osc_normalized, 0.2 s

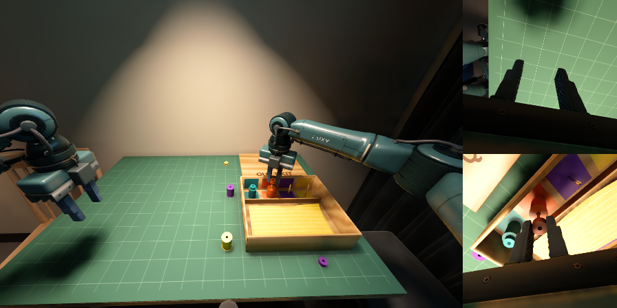R 547 -159 893, -1 0 -100, -50 -87 1, 19. L 373 335 966, -1 0 -100, 100 1 -1, 44. Base. Head -1 31. Camera 119 -1 1259, 86 -1 -52, -2 -100 0

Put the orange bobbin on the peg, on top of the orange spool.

[0.009, 0.003, -0.025, 0.000, 0.000, 0.000, 0.71, 0.000, 0.000, 0.000, 0.000, 0.000, 0.000, 0.20, 0.000, 0.000, 0.000, 0.000, 0.000]
